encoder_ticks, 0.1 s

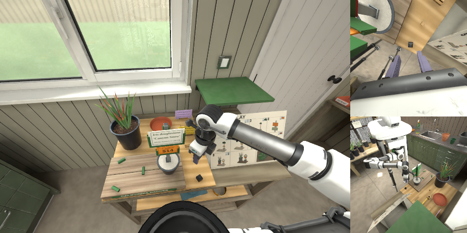R joints 80 100 -80 140 -76 89 4, 539 -45 207, 0 0 -100, 84 -55 0, 44. Torso joints 684. Base. Head 9 42. Camera 253 13 682, 73 12 -67, 16 -99 0
2963,3183,1135,3646,1182,3056,2094,44,684,0,0,2048,2151,2526

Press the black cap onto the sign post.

2982,3150,1026,3663,1072,3008,2150,44,684,0,0,2048,2152,2526
